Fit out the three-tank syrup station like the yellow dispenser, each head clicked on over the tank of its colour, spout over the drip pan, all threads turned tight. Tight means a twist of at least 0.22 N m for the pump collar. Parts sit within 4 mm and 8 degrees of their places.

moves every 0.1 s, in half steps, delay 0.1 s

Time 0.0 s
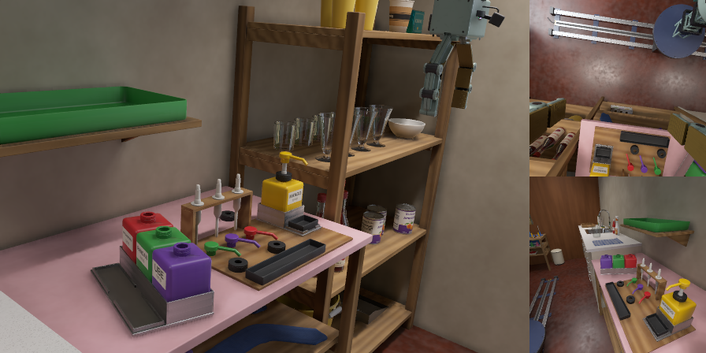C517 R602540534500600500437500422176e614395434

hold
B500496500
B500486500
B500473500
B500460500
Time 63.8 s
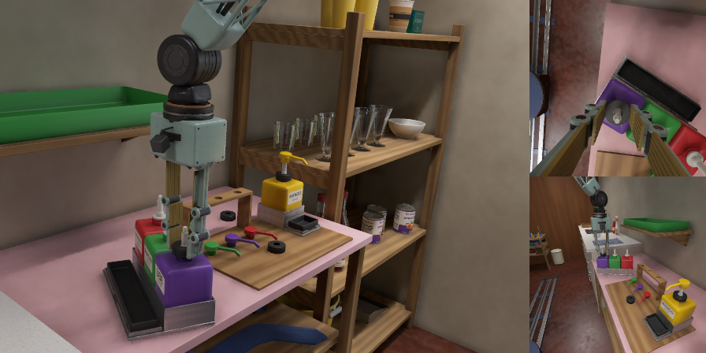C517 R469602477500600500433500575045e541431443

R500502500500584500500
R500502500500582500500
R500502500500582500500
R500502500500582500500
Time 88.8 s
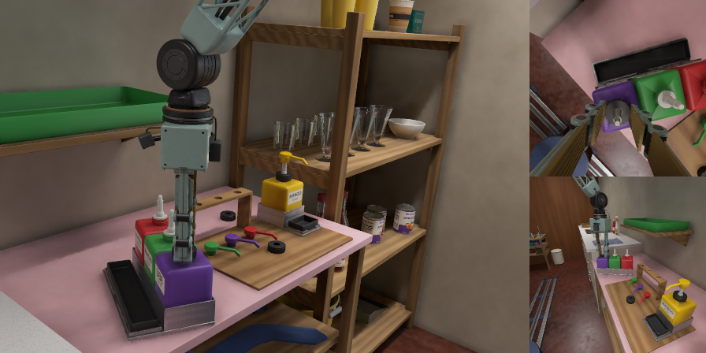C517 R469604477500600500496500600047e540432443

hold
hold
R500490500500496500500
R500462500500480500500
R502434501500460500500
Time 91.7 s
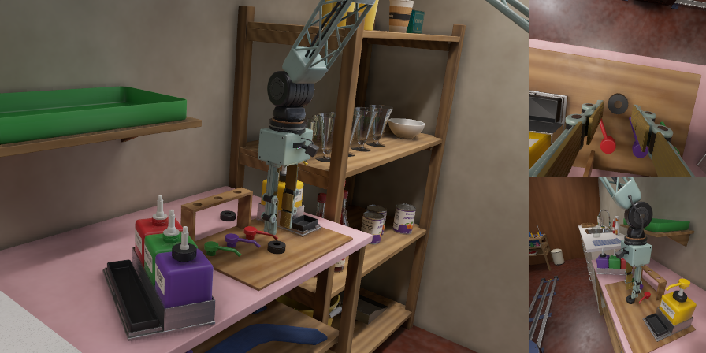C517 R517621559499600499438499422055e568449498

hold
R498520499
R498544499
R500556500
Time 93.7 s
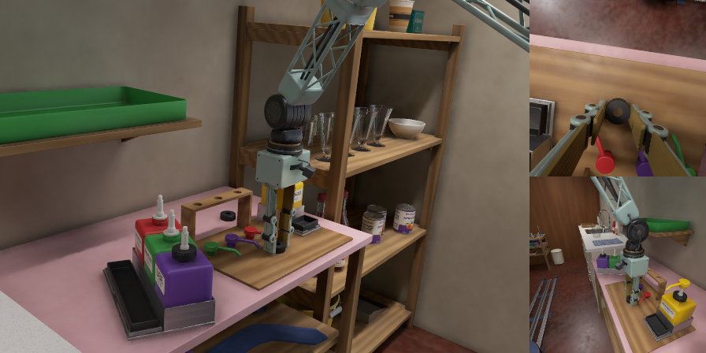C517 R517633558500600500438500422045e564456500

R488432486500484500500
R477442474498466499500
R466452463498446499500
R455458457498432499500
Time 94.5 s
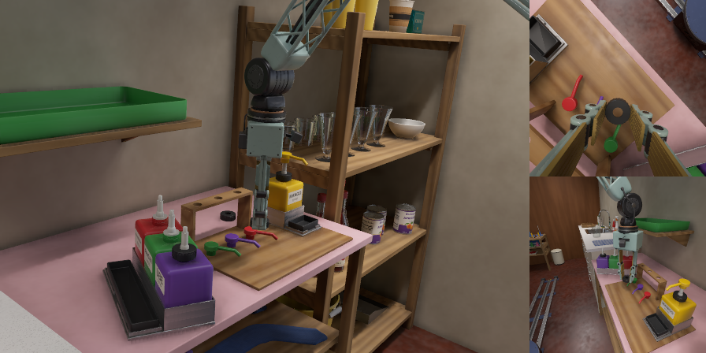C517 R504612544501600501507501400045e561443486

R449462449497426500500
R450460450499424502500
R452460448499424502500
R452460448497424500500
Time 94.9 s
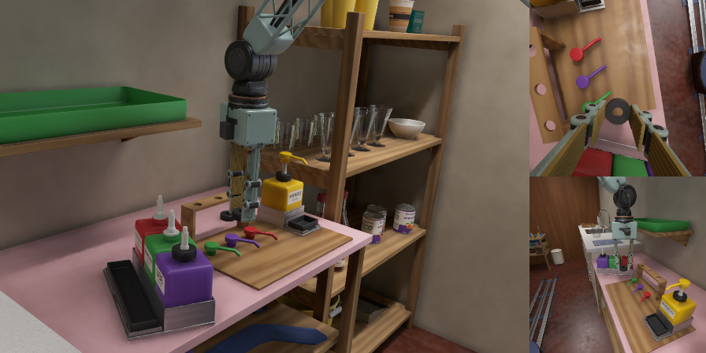C517 R492602532500600501565501424045e556437475

R449460449497426500500
R449458449498426499500
R449458449499424502500
R450462450499424502500
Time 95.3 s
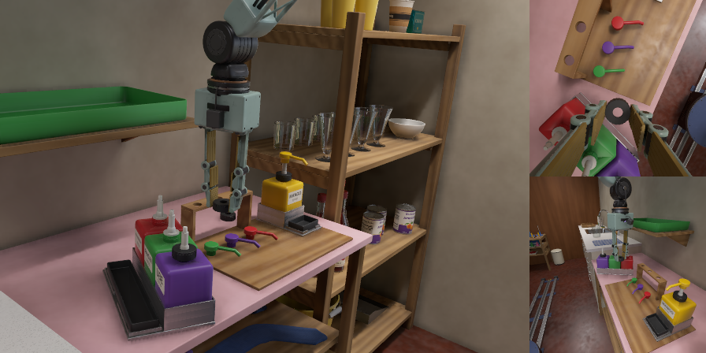C517 R482594522501600501593500464045e553434468

R455464451497426500500
R455466451497426500500
R447470448499424502500
R444474442499424502500
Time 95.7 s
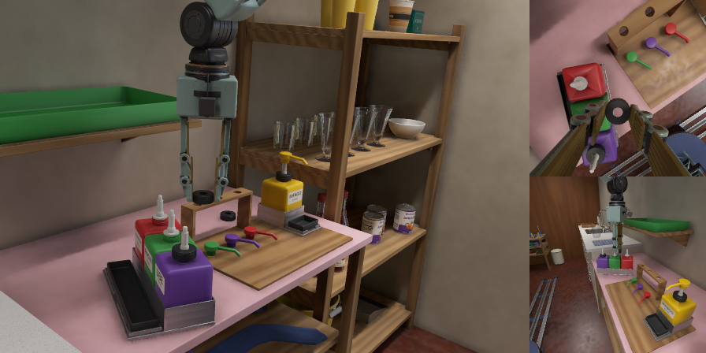C517 R472587511500600500598499520045e550431460

R444484442500426500500
R449494449500434500500
R465508464499454502500
R479516478499474502500
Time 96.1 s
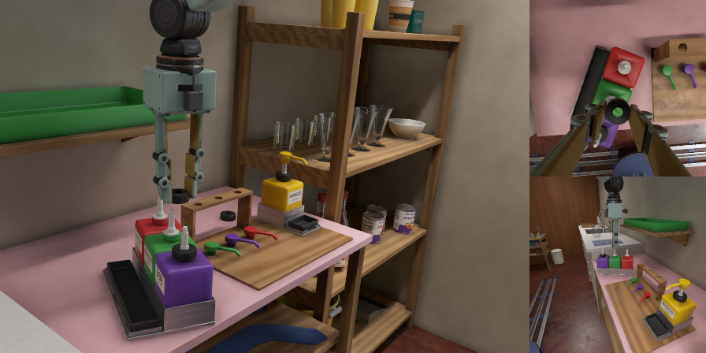C517 R460584499501600501575499566045e545432452

R492514494498490503500
R498506499
R502500501499500502500
hold
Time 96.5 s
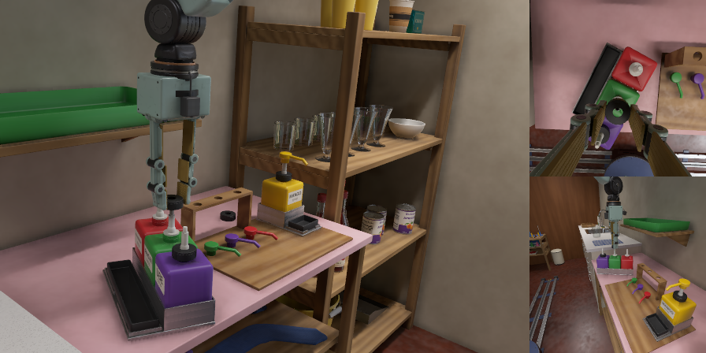C517 R459586498500600500570500571045e543433451

R500502500
R501516498
R501532498
R500544500
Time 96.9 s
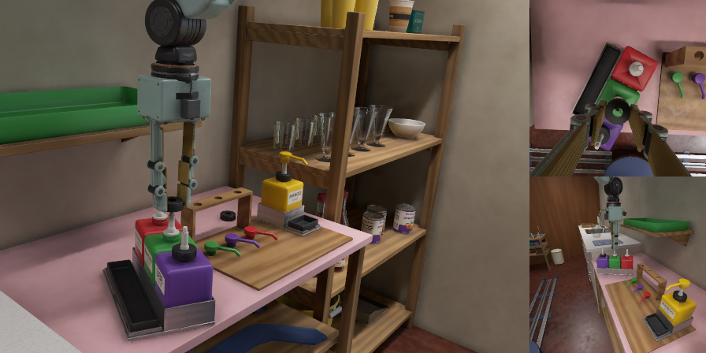C517 R459588498500600500570500571045e543434451

R500546500
R500544500
R501538498
R500530500
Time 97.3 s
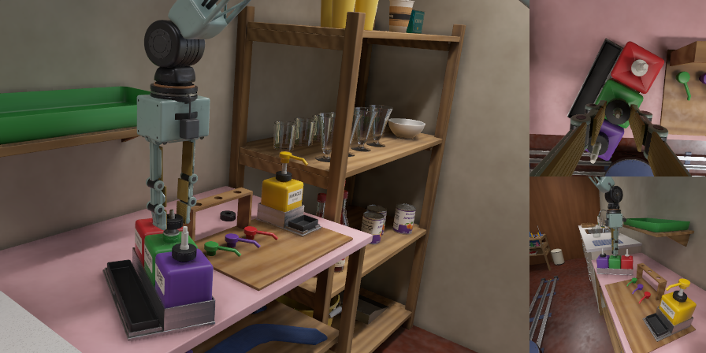C517 R459599498500600500570500571045e539439453

R500524500
hold
hold
R500506500500534500500
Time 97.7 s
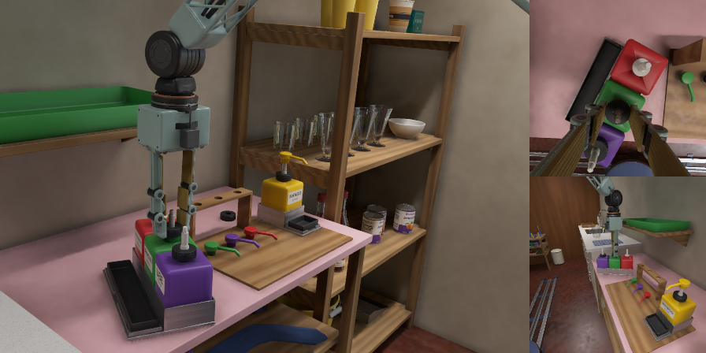C517 R459601498500600500570500571045e538441454

R500506500500568500500
R500506500500582500500
R500506500500582500500
R500506500500582500500
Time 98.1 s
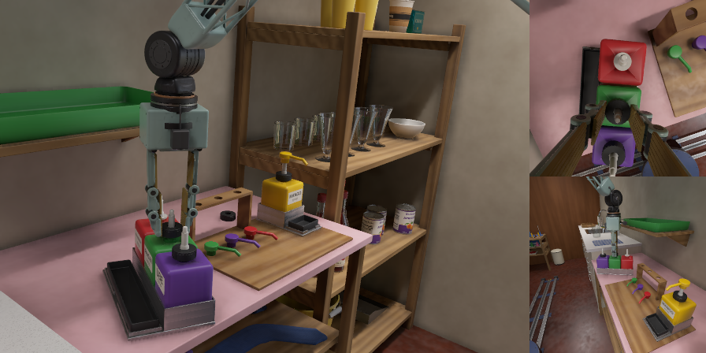C517 R459601498500600500595500532045e538441454

R501506498500582500500
R503506500500582500500
R503506500500584500500
R503506500500584500500
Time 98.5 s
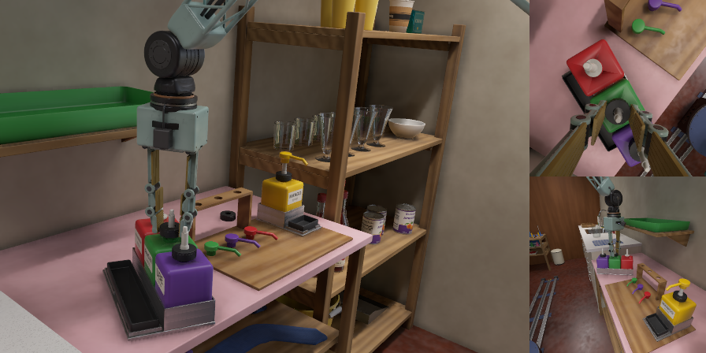C517 R459602498500600500593500464045e538441454

R503506500500582500500
R503504500500582500500
R503504500500582500500
R503504500500582500500
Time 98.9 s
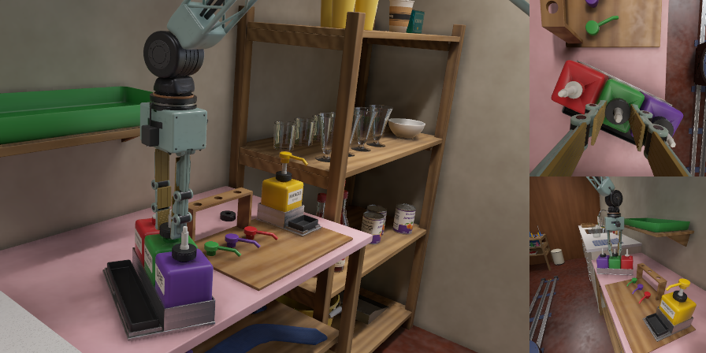C517 R458602498500600500562500421045e538441454

R503504500500584500500
R503504500500584500500
R503504500500582500500
R504504498500582500500
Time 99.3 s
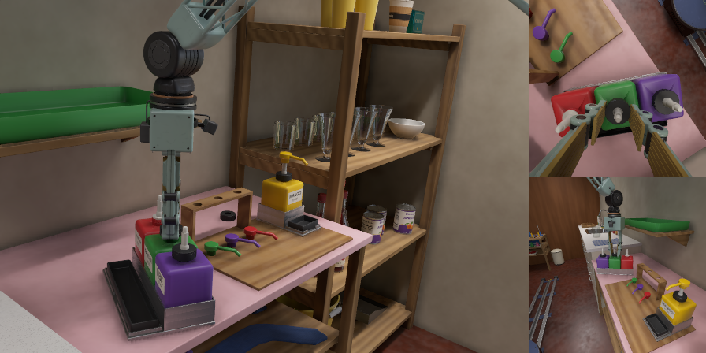C517 R458602498500600500505500400045e537441454

R504504498500584500500
R504504498500584500500
R504504498500582500500
R504504498500582500500
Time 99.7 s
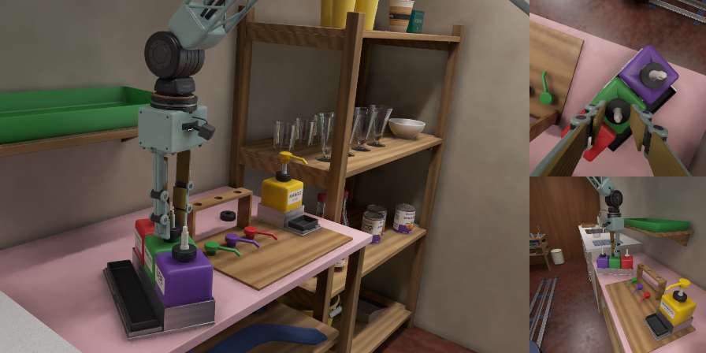C517 R459602498500600500440500420045e538441454

R502504497498582499500
R502504497498584499500
R502504497498584499500
R502504497500582500500
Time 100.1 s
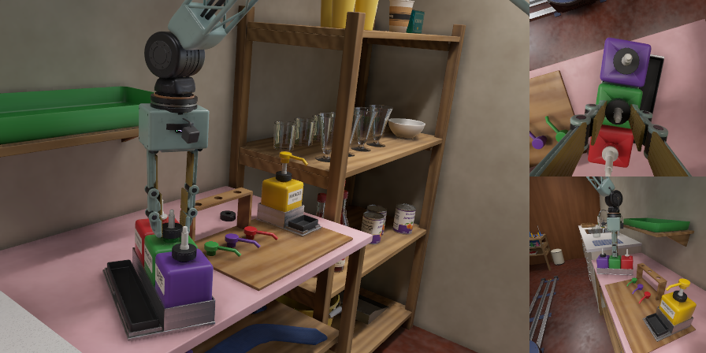C517 R459602498500600501408500462045e538441454

R502504497498582499500
R502504497498582499500
R501504498498582499500
R502504497500582500500
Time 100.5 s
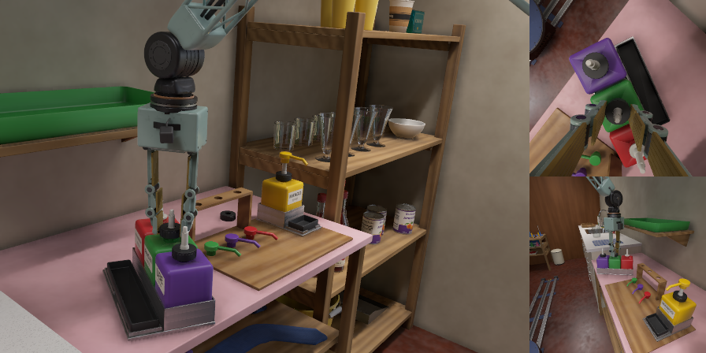C517 R459602498500600501402500521045e538441454

R501504498500584500500
R500504497499584502500
R500504497499582502500
R500504497500582500500
